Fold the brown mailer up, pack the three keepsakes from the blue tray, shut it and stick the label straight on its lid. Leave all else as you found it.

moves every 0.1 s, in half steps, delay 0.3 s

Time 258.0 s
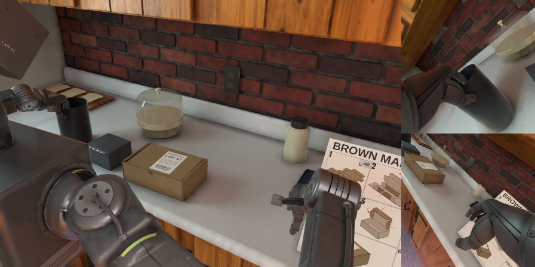C528 R553626392488598517522486597050t512508604i518571605m503571605r489571602l477573592e519601297 L375635548513592538472540413004t513471605i518452606m503457606r489457603l476443592e317602451

L502452499500500500500t506462476i499519489m501511493r501505497l500503499
L504438500497500499500t505464478
R499500498500500500500 L509430500496500500500r501504498
L509424500496500500500i500521489m500511494r500502499
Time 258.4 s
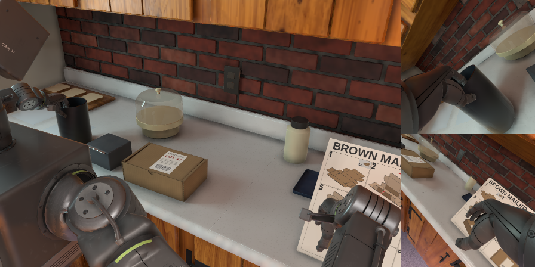C528 R561626383487598518530486595050t512508604i518571605m503571605r489571602l477573592e517603295 L375633548512592538472540413000t513467604i516456604m503459605r490460602l477445592e317601451

R501500497 L509422500496500500500t502467479
L509424500496500500500
L508426498496500500500
L508430498496500500500
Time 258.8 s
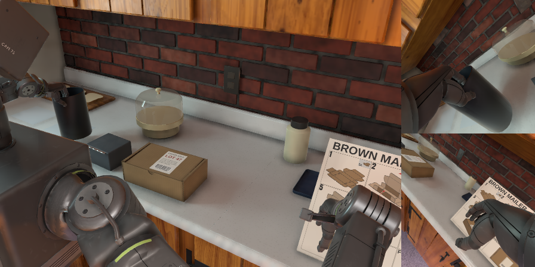C528 R561626383488598518530486595050t512508604i518571605m503571605r489571602l477573592e517603295 L376621549512593535472537411000t515466603i517455605m505459605r490461601l477447591e319600454

L505450497
hold
hold
hold
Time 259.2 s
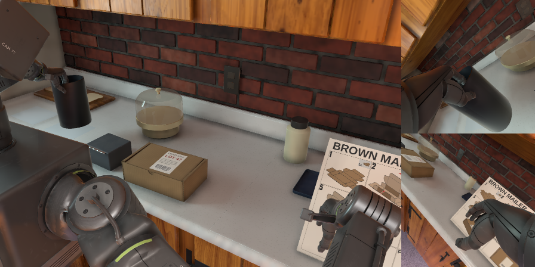C528 R561626383488598518530486595050t512508604i518571605m503571605r489571602l477573592e517603295 L378608549512594531472534410000t515466603i517455605m505459605r490461601l476447591e323599457

hold
Lt501467479m500511492l501501500
hold
L497498499
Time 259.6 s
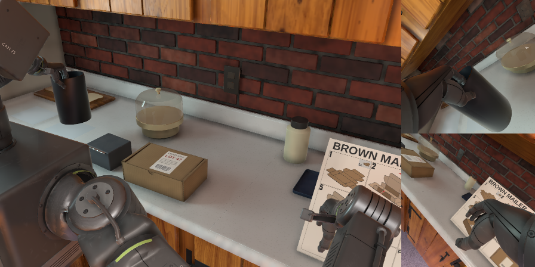C528 R561626383487598518530486595050t512508604i518571605m503571605r489571602l477573592e517603295 L378607549512594531472533410000t515466603i517455605m505459605r490461601l476447591e323598458

hold
Lm502510494
L498496496
hold
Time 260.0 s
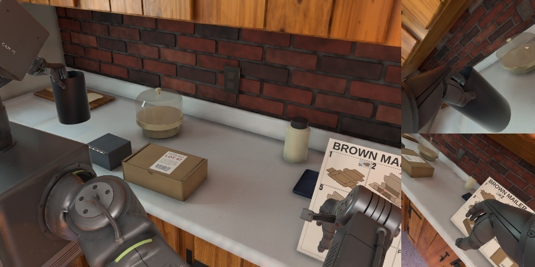C528 R561626383487598518530486595050t512508604i518571605m503571605r489571602l477573592e517603295 L378607549512594531472533410000t514466603i517455605m503459604r490461601l477447591e323598458

hold
L538496473503508501500
L577494449505516502500t501467480
L605494429505520502500
L614494425505522502500
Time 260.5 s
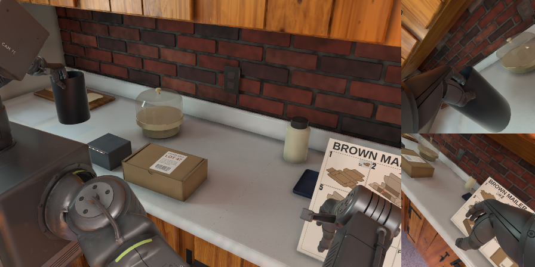C528 R561626383487598518530486595050t512508604i518571605m503571605r489571602l477573592e517603295 L378607549512594531472533410000t514466603i517455605m502459604r490461601l477447591e323599458

L614496425505522502500e529510521
L612496426505522502500e533508524
L611494424505524502500t500467480
L613494423503524501500
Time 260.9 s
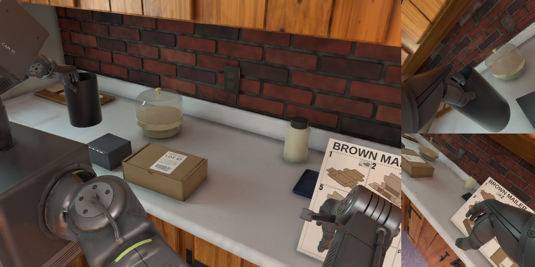C528 R561626383488598518530486595050t512508604i518571605m503571605r489571602l477573592e517603295 L394607539514594532462535414000t514466603i517455605m502459604r490461601l477447591e325600459

L616494419503526501500
L618496416502528499500
L619496413502530499500
L619496413500530500500
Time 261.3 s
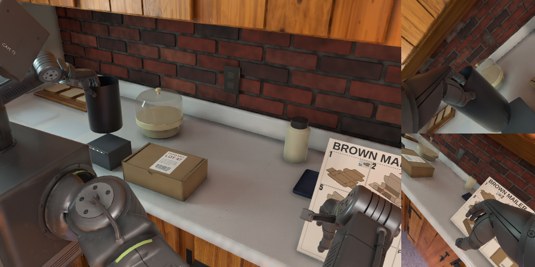C528 R561626383488598518530486595050t512508604i518571605m503571605r489571602l477573592e517603295 L417606524518593532449536422000t514466603i517455605m502459604r490461601l477447591e334603465

L619498413500530500500e577498532
L619496413501530497500e578490529
L619496413501530497500e585492525
L619496413501532497500t499467479m503511493e591488523
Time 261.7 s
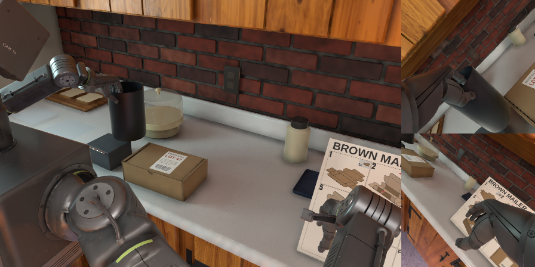C528 R561626383487598518530486595050t512508604i518571605m503571605r489571602l477573592e517603295 L439606509523593529436536433000t514466603i517455605m502459604r490461601l477447591e348606471

L619496413500530500500e592482520
L619498413500530500500e598482514
L619498413502530499500e603488507
L617498414501530497500
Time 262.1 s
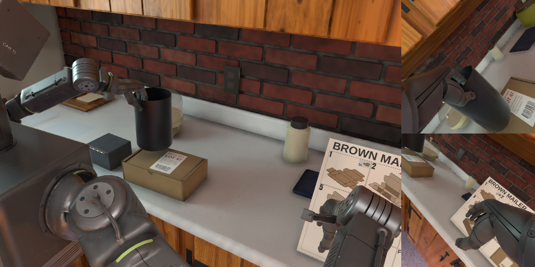C528 R561626383487598518530486595050t512508604i518571605m503571605r489571602l477573592e517603295 L458606496527593524426537444000t514466603i517455605m502459604r490461601l477447591e360604474

L615498413501530497500
L609502411501528497500
L601508409501528497500
L593514406501526497500
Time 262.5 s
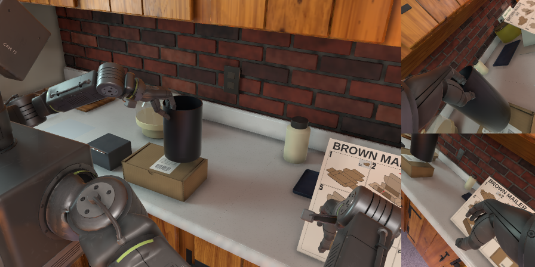C528 R562626383487598518530486595050t512508604i518571605m503571605r489571602l477573592e517603295 L483606478531593518416536461000t513466603i517455605m502459605r489460601l477447591e383602476

L589518406499526498500
L586520405501524497500e583506465
L584522406501524497500t499468480r501502500e582502462
L583522409501524497500
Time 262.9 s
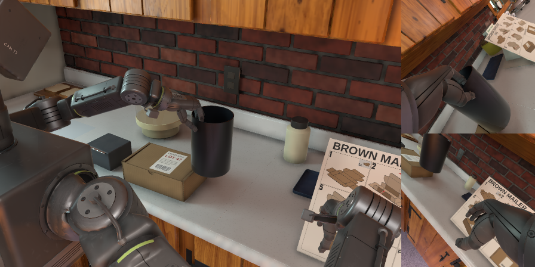C528 R562626383487598518530486595050t512508604i518571605m503571605r489571602l477573592e517603295 L502609462534593513410536475000t513466603i517455605m502459605r489460601l477447591e400603471

L573530419499520498500e569500459
L561538432499516498500m502512492r500504498e555490467
L548548445501510497500e539484475
L541552454500508496500e536476479
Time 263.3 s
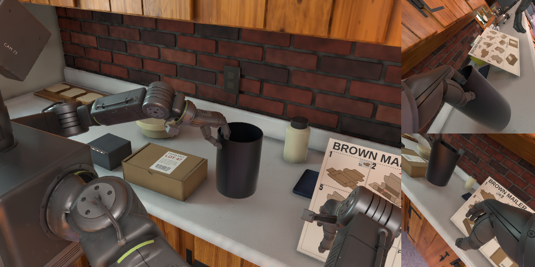C528 R561626383487598518530486595050t512508604i518571605m503571605r489571602l477573592e517603295 L518613445535593507407536489000t513466603i517455605m502459605r490460602l477447591e414603464

L538556460501506497500e532476479
L533556465499506498500e531480477
L525546474e527490479
L512536485e513506486
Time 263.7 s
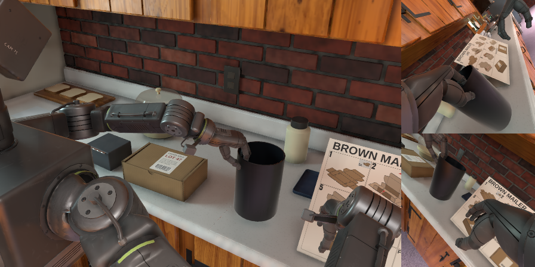C528 R561626383487598518530486595050t512508604i518571605m503571605r489571602l477573592e517603295 L528622435536593505407536496000t513466603i517455605m504459605r489460602l477447591e421599460

L503526494e507512492
L497520499
L497518499
L496518500
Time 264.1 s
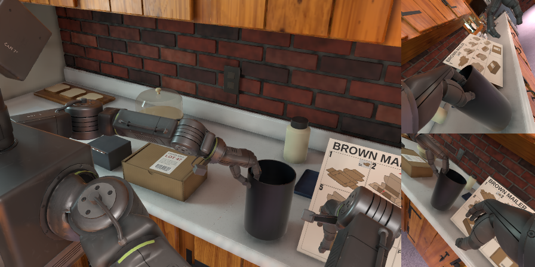C528 R562626383487598518530486595050t512508604i518571605m503571605r489571602l477573592e517603295 L532631430536593504407536497000t513466603i517455605m504459605r489460602l476447591e425599457

L496512497
L496504497501500497500t498468480r502505498
hold
L496496500
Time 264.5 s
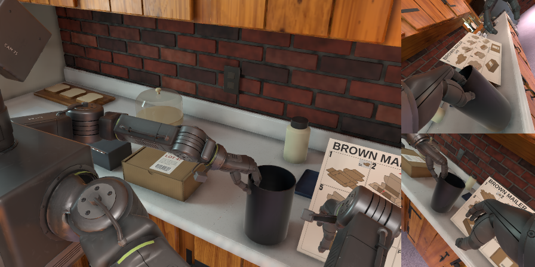C528 R561626383487598518530486595050t512508604i518571605m503571605r489571602l477573592e517603295 L533635430536593504407536497000t513466603i517455605m504459605r489460602l476447591e425601457

hold
L497498499t499475487i500516492m500510494r500503498
L497498499500500500500t498491497i500506498m500503498r500501499
Lt500501500i500499500m500499500r500499500
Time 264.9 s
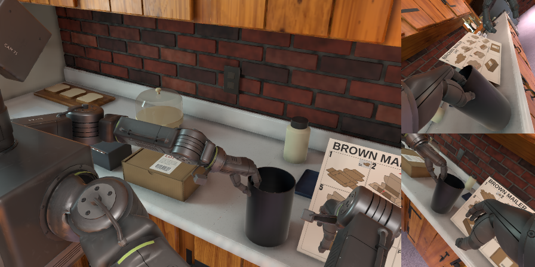C528 R561626383487598518530486595050t512508604i518571605m503571605r489571602l477573592e517603295 L532635430537593504407537497000t513466603i517455605m504459605r490461602l477447591e424601457

Lt500501500i501499500m500499500r500498500l500498500
Lt499501500i500498500m500498500r500498500l500497500
Lt499502500i500498500m500498500r500497500l500497500
Lt499505500i500494500m500493500r500493500l500494500
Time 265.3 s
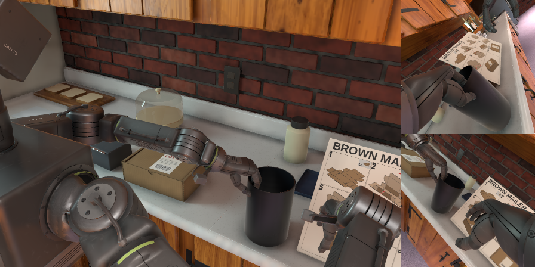C528 R561626383487598518530486595050t512508604i518571605m503571605r489571602l477573592e517603295 L533635430536593504407537497001t514468604i517453605m504457605r490459602l477446591e425601457

Lt499512500i500489500m500487500r500484500l500490500
Lt499513500i501488500m499486500l500488501
Lt500509500i501492500m499489500l500493500
Li501497500r500493500l500498500
Ll500502500
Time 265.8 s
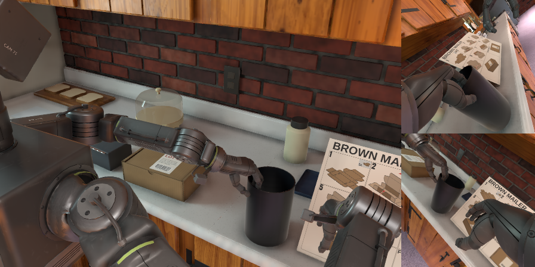C528 R561626383487598518530486595050t512508604i518571605m503571605r489571602l477573592e517603295 L533635430537593504407537497017t513476604i517445605m504447605r490448602l477438591e425601457

Ll500503500
Ll500504500
hold
hold
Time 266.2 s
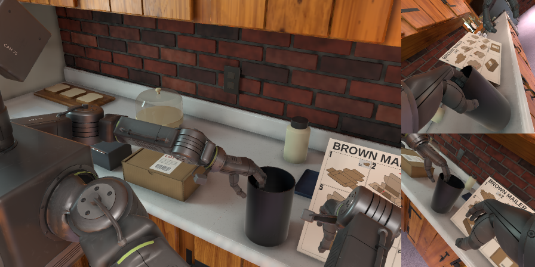C528 R561626383487598518530486595050t512508604i518571605m503571605r489571602l477573592e517603295 L533635430537593504407537497031t513482604i518440605m503439605r490439602l476435592e425601457

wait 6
L497494499
L497474499
L497448499
L496432497
L493428499t500503500i500496500m500497500r500497500l500496500e500456504
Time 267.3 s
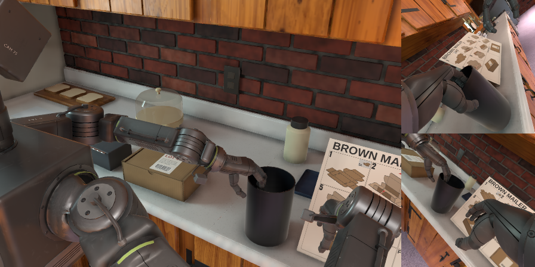C528 R561626383487598518530486595050t512508604i518571605m503571605r489571602l477573592e517603295 L533634430537593504407537497031t513482604i518440605m503439605r490439602l476438592e425601457

L479434504500498500500t500509500i500491500m500491500r500491500l501493500e489460513
L460442510498494501500t500509500i500491500m500491500r500491500l501491500e476450524
L425460517498486501500e452454538
L398474524497480504500i500497500l500497500e434464550
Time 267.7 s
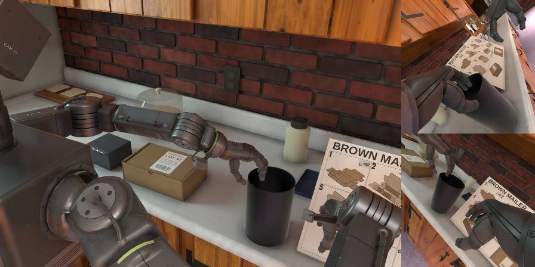C528 R562626383487598518530486595050t512508604i518571605m503571605r489571602l477573592e517602295 L532622430537593504407537497037t513485604i518436605m503436605r490435602l477434592e424593458

Re500504500 L380484529497476504500l500499500e420478551
L373486530497474506500e415486549
L372490531497474506500e412490544
L373488530497474506500e415486535
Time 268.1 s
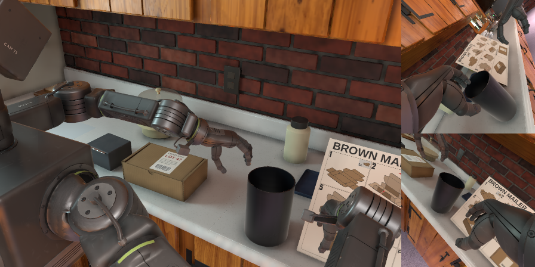C528 R561626383487598518530486595050t512508604i518571605m503571605r489571602l477573592e517602295 L516616434535593506408536487049t512491604i518430605m503430605r490429602l477428592e413587466

L373490530497474506500
L380490529498476505500e414476525
L414492520498482505500e439478516
Le471480506
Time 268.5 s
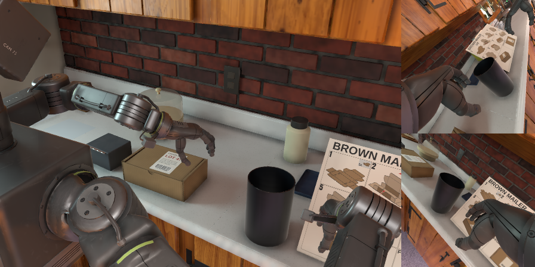C528 R561626383487598518530486595050t512508604i518571605m503571605r489571602l477573592e517603295 L494614440531594510410533471050t512492604i518429605m503430605r490429602l477427592e397585473

hold
hold
hold
L496498500
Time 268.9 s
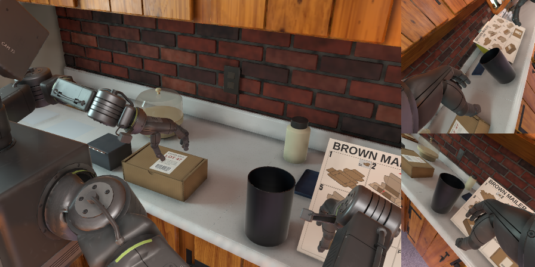C528 R561626383487598518530486595050t512508604i518571605m503571605r489571602l477573592e517603295 L483613442529595511412531464050t512492604i518429605m503430605r490429602l477427592e389582475

hold
hold
hold
L497500499
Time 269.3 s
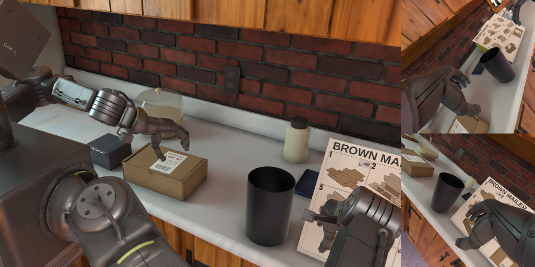C528 R561626383487598518530486595050t512508604i518571605m503571605r489571602l477573592e517603295 L484613443528595511412530464050t512492604i518429605m503430605r490429602l477427592e389582475

R497498499 L496500500
hold
L496498500
hold
hold
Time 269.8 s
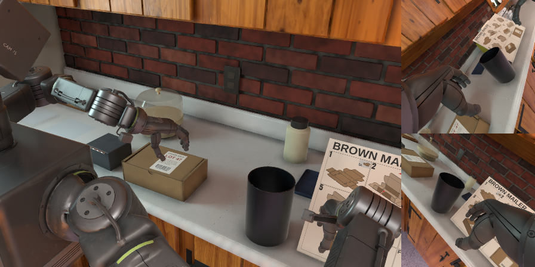C528 R561626383487598518530486595050t512508604i518571605m503571605r489571602l477573592e517603295 L483614443528595511412530464050t512492604i518429605m503430605r490429602l477427592e389582475

hold
hold
hold
hold
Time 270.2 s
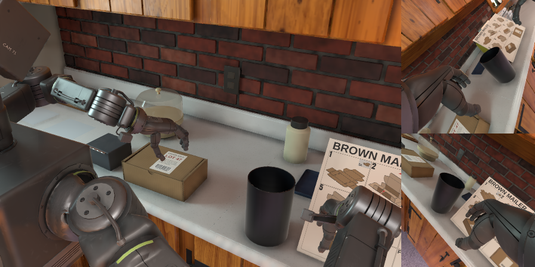C528 R561626383487598518530486595050t512508604i518571605m503571605r489571602l477573592e517603295 L483614443528595511412530464050t512492604i518429605m503430605r490429602l477427592e389582475

hold
hold
hold
hold
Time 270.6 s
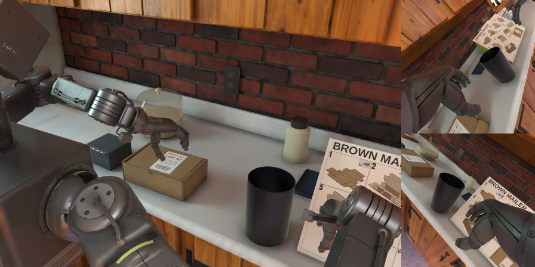C528 R561626383487598518530486595050t512508604i518571605m503571605r489571602l477573592e517603295 L483613443528595511412530464050t512492604i518429605m503430605r490429602l477427592e389582475

done
